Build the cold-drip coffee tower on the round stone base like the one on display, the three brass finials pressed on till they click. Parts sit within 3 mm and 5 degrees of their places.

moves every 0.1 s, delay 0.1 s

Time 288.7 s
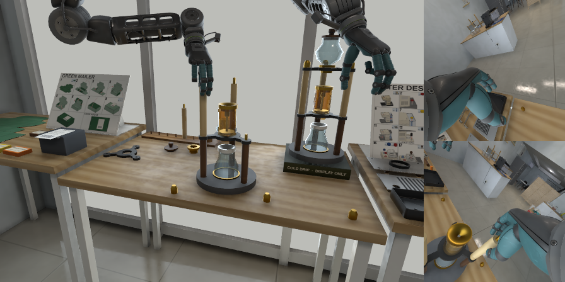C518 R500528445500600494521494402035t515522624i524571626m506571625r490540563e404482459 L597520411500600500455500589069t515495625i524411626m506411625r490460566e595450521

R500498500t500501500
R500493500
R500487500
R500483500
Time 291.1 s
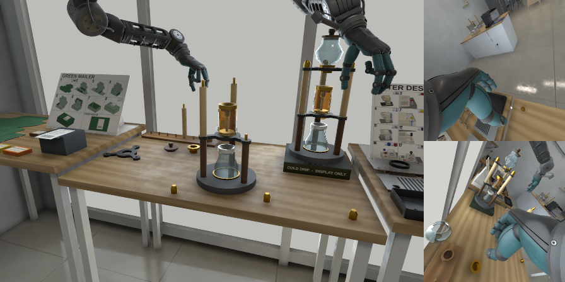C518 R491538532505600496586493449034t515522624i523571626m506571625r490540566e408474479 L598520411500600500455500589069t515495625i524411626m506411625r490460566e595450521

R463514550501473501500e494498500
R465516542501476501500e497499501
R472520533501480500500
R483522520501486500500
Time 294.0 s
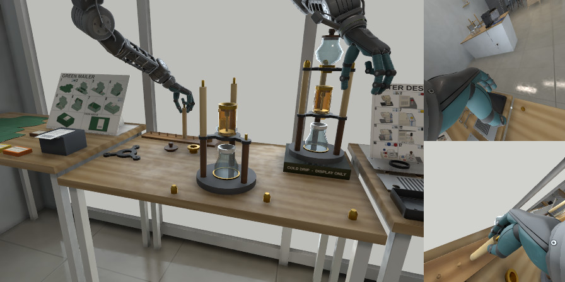C518 R474565556506600502595494530014t515532624i524558625m506561625r490540563e414477474 L598520411500600500455500589069t515495625i524411626m506411625r490460566e595450521

R500482500500501500500r500500497
R502480498500502500500r500500497
R508476494500504500500
R517472487500506500500r500501498
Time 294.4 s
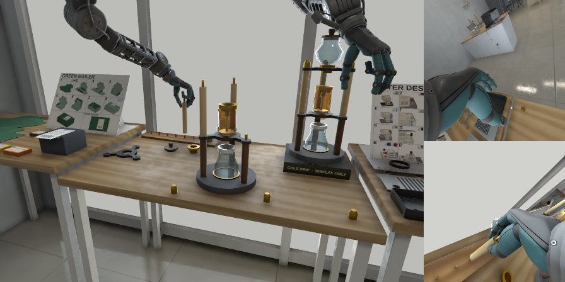C518 R475557556505600502596494528013t515531624i524558625m505561625r490540559e408477473 L597520411500600500455500589069t515495625i524411626m506411625r490460566e595450521

R530472477500508500500
R540475467500510500500e501505491
R545479461499511500500r500501499
R545482459499511500500
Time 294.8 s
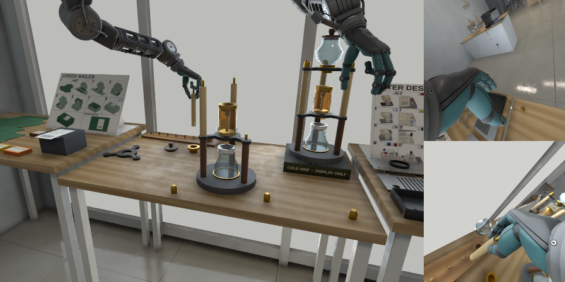C518 R488546544505600501599495516013t515531624i524558625m505561625r490541557e406477471 L597520411500600500455500589069t515495625i524411626m506411625r490460566e595450521

R545483458500511500500
R544484456500512499500r500501499
R542484454500513499500
R541483453500513500500
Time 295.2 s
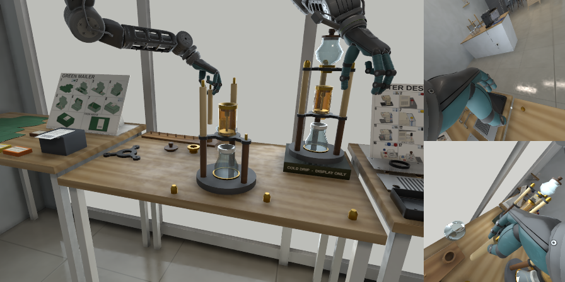C518 R507539526506600500600494499013t515531624i524558625m505561625r490543556e409479468 L598520411500600500455500589069t515495625i524411626m506411625r490460566e595450521

R539483452499512500500e517505494
R537482451499512500500
R534481449500513500500
R531480448500513500500e517504490
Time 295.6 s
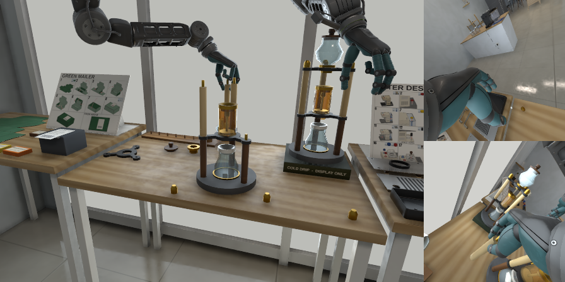C518 R524531504505600499598495480013t515531624i524558625m505561625r490543556e416481466 L598520411500600500455500589069t515495625i524411626m506411625r490460566e595450521

R528479447499513500500e520507483
R525479445499513500500e523508473
R521478445500513500500e523509465
R517478443500512500500e522507460
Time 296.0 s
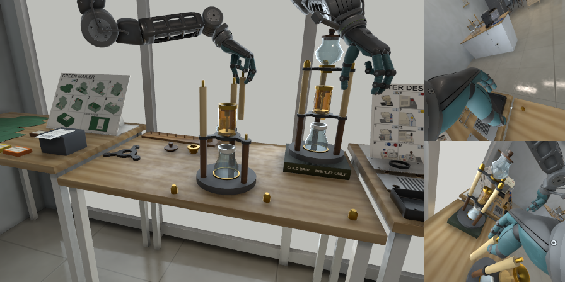C518 R535522481505600498592495462013t515531624i524558625m505561625r490543556e424484459 L597520411500600500455500589069t515495625i524411626m506411625r490460566e595450521

R511478442500512500500e518505457
R505479441499512500500e508503469
R498483439499512500500e496502485
R492490441500512500500
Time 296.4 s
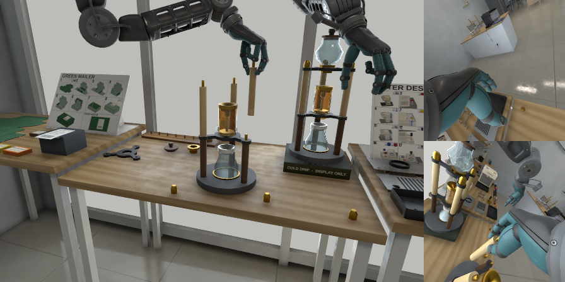C518 R539513456505600497584494446013t515531624i524558625m505561625r490543556e431486442 L598520411500600500455500589069t515495625i524411626m506411625r490460566e595450521

R488503449500511500500
R487515460499509500500
R490520478499506500500
R495519491500504500500
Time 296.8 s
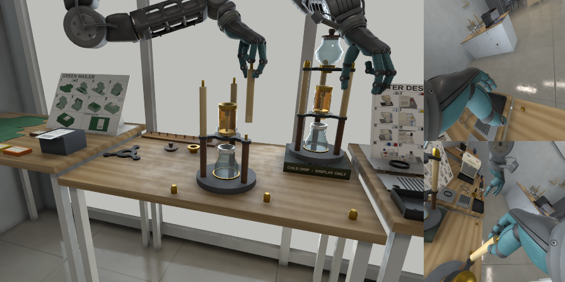C518 R533516436504600496575494434013t515531624i524557625m505561625r490543556e425487438 L597520411500600500455500589069t515495625i524411626m506411625r490460566e595450521

R499512498500502500500
hold
hold
hold
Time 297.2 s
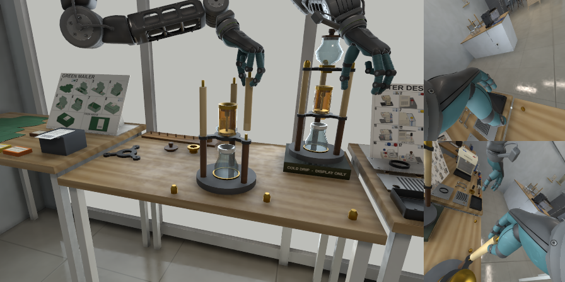C518 R533520435504600496573494432013t515531624i524557625m505561625r490543556e423487437 L597520411500600500455500589069t515495625i524411626m506411625r490460566e595450521

R500503502499500500500
R500505502499500501500
R500506502
R500505500
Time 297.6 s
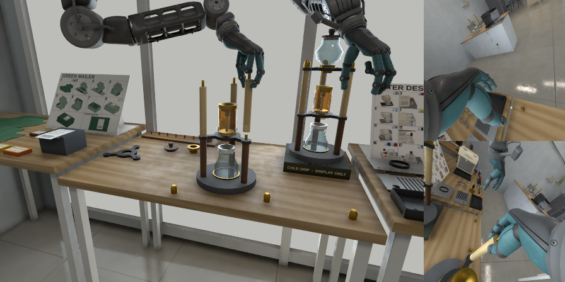C518 R533521435503600495573494432013t515531624i524557625m505561625r490543556e423487438 L597520411500600500455500589069t515495625i524411626m506411625r490460566e595450521

R500504500
hold
hold
hold
R500500499
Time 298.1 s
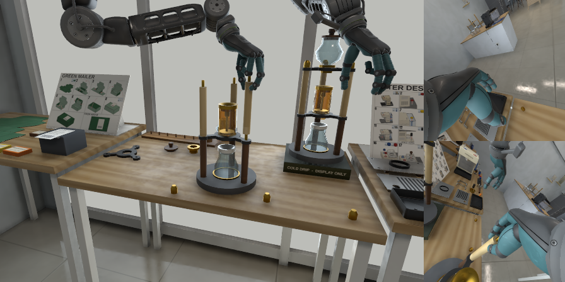C518 R533523435503600495573494432013t515531624i524557625m505561625r490543556e423487438 L597520411500600500455500589069t515495625i524411626m506411625r490460566e595450521

R499500499500500499500
R499502499
R500504500
R501504500
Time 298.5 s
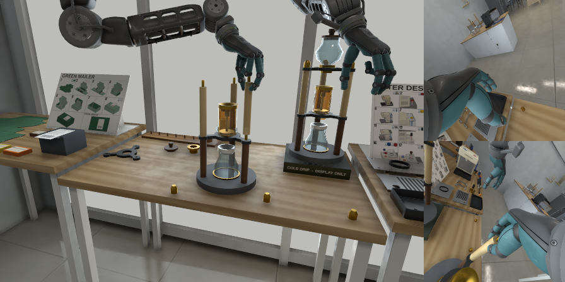C518 R532523435504600495573494432013t515531624i524557625m505561625r490543556e423487437 L597520411500600500455500589069t515495625i524411626m506411625r490460566e595450521

R500503500
hold
hold
hold
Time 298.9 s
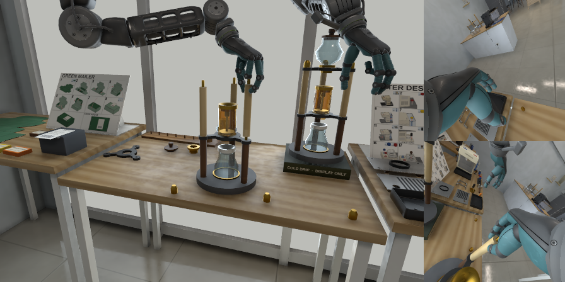C518 R532525435504600495573494432013t515531624i524557625m505561625r490543556e422487437 L597520411500600500455500589069t515495625i524411626m506411625r490460566e595450521

R501502500
R501505500
R501506500
R500506500
R500505500
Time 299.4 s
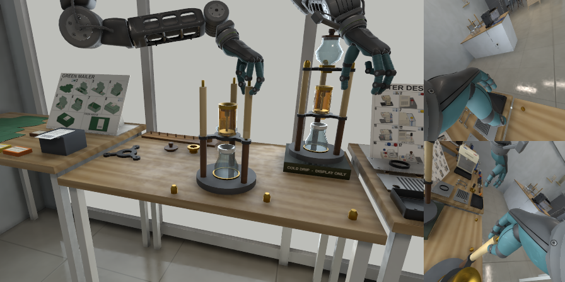C518 R533526435504600495573494432013t515531624i524557625m505561625r490543556e423487437 L597520411500600500455500589069t515495625i524411626m506411625r490460566e595450521

R500504500499500501500t501515496i498492497m500492497
Rt500505499i499497499m500497499
R500500500500500500500t500499500i500501500m500501500
Rt500497500i500503500m500503500
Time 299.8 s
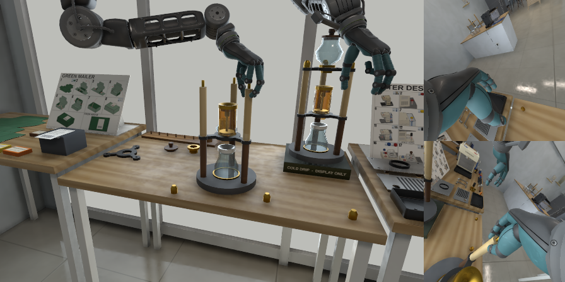C518 R533528435503600494573494432014t514530624i524558625m505561625r490543556e423487437 L598520411500600500455500589069t515495625i524411626m506411625r490460566e595450521

Rt500496500i500505500m500505500
Rt501491500i500514500m500510500r500498504
Rt501494500i500511500m500508500r500497506
Rt500497500m501504500r500498508
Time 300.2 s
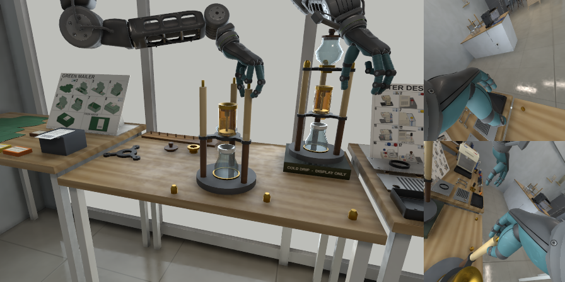C518 R533528435504600495573494432026t515525624i524565626m505567625r490542557e423487437 L597520411500600500455500589069t515495625i524411626m506411625r490460566e595450521

Ri500501500
Rt500501500r500500504
R500499500
R500493500
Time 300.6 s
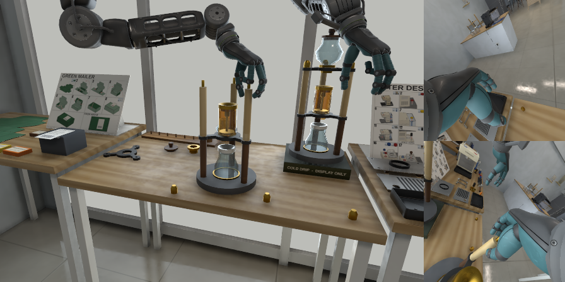C518 R533528435504600495573494432034t515522624i524571626m506571625r490540565e423487437 L597520411500600500455500589069t515495625i524411626m506411625r490460566e595450521

R500487500
R500484500
R500483500
R500482500
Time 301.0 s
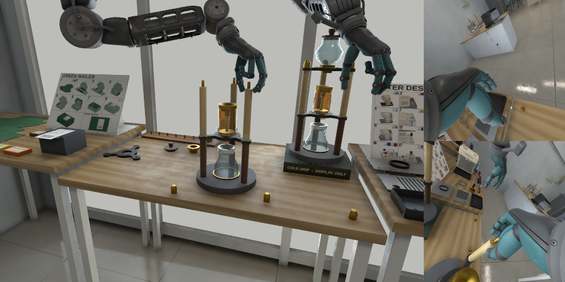C518 R533523435504600495573494432034t515523624i524571626m506571625r490540566e423487437 L597520411500600500455500589069t515495625i524411626m506411625r490460566e595450521

R499482501t500494500i500506500m500506500
R495482504500498500500t500482500i500517500m500518500
R489483510500495500500t500471500i500528500m500528500
R477490520500491501500t500474499m500525500
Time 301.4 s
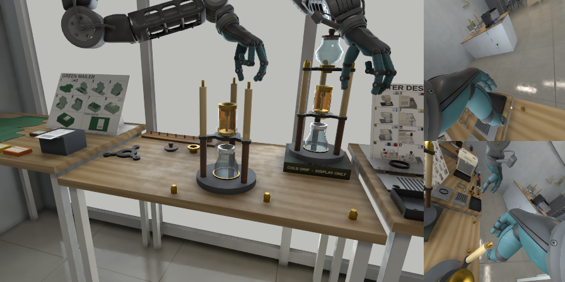C518 R532515436504600495574493433047t515516625i524578626m507578626r490540566e423487438 L598520411500600500455500589069t515495625i524411626m506411625r490460566e595450521

R465498530500488501500
R456508535500487500500i500505499
R452515535501486500500
R450521533501485501500
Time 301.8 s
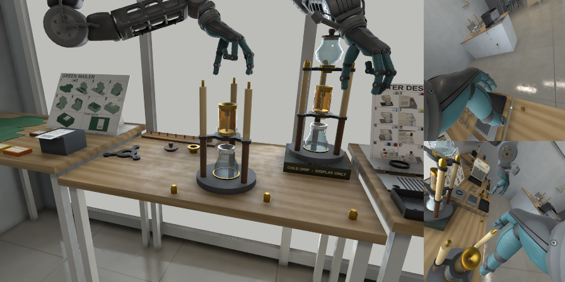C518 R518514447504600495584494446096t515491624i524601626m507603626r490540566e410486437 L598520411500600500455500589069t515495625i524411626m506411625r490460566e595450521

R450524531500484501500
R451526530501484500500
R451528529501484500500
R451530527500483501500
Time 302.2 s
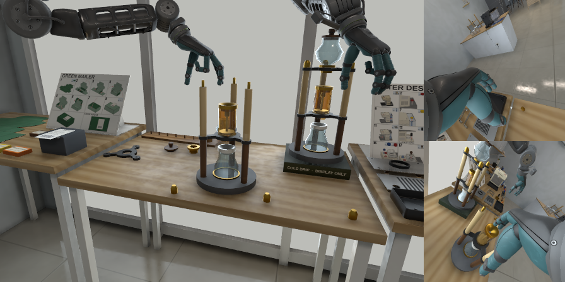C518 R497524461505600497594495466096t515490624i524603625m507603626r490540566e389480431 L597520411500600500455500589069t515495625i524411626m506411625r490460566e595450521

R451531526500483501500
R451532524501483501500
R451532524501483501500
R452533523500483501500
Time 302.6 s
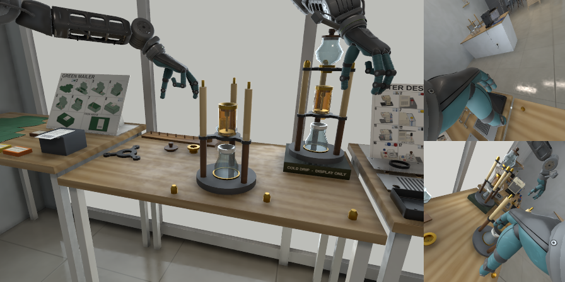C518 R476537473504600499599496491096t515490624i524603625m507603626r490540566e376471424 L597520411500600500455500589069t515495625i524411626m506411625r490460566e595450521

R452533524500483501500
R452534524501483501500
R452534525501483500500
R452534525500484500500
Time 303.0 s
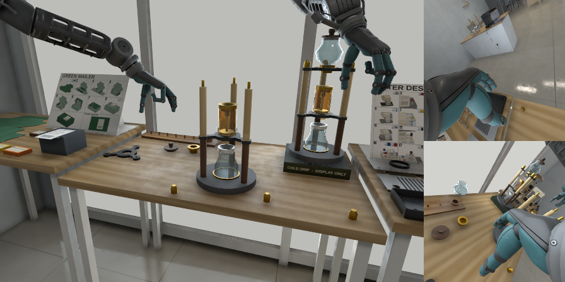C518 R455551484503600500599497516096t515490624i524603625m507603626r490540566e370466421 L597520411500600500455500589069t515495625i524411626m506411625r490460566e595450521

R453534526500484501500
R455534527500484501500
R457536527500484501500
R459539528501485501500
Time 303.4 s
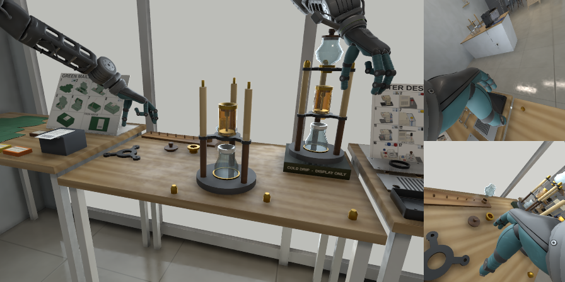C518 R435566495503600500592497540096t515490624i524603625m507603626r490540566e369466424 L597520411500600500455500589069t515495625i524411626m506411625r490460566e595450521

R463542527500486501500
R472542522500487501500
R482540516500489501500
R491533508500492501500
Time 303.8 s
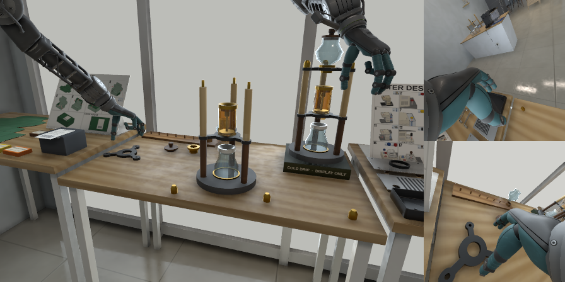C518 R419583507502600501581498558096t515490624i524603625m507603626r490540566e375472432 L597520411500600500455500589069t515495625i524411626m506411625r490460566e595450521

R496523504500495501500
R499512500
hold
hold
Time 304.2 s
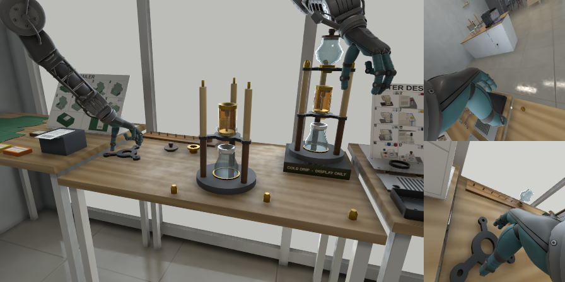C518 R417594509501600501576499565096t515490624i524603625m507603626r490540566e383477435 L598520411500600500455500589069t515495625i524411626m506411625r490460566e595450521

R500500500
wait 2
R500505501
R500511501500499500500
R501514501
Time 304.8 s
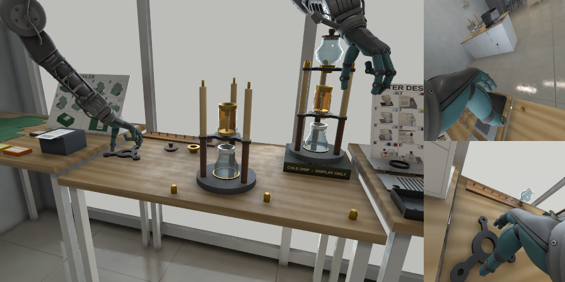C518 R417594509501600501576499565096t515490624i524603625m507603626r490540566e384477436 L597520411500600500455500589069t515495625i524411626m506411625r490460566e595450521

R500513500
R500509500
R501506500t500507501i500494501m500496500
hold
